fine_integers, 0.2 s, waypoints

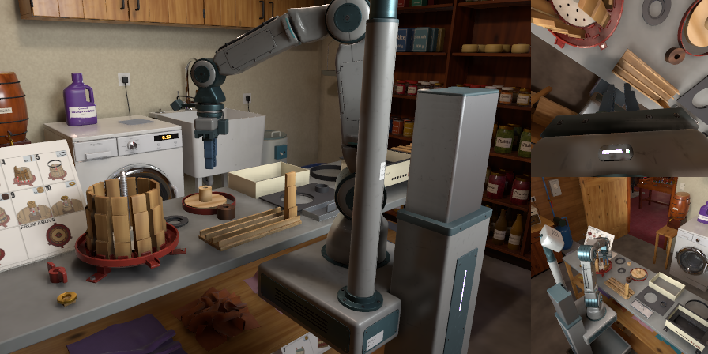R 373 212 989, 0 1 -100, 68 -74 -1, 16. Base. Camera -539 772 1265, 74 -61 -28, -63 -78 1
37307,21189,98894,-29195,-11404,-29,1641,0,0,0

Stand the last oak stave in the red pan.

37196,17220,98685,-30822,-6180,-46,1641,0,-2,0
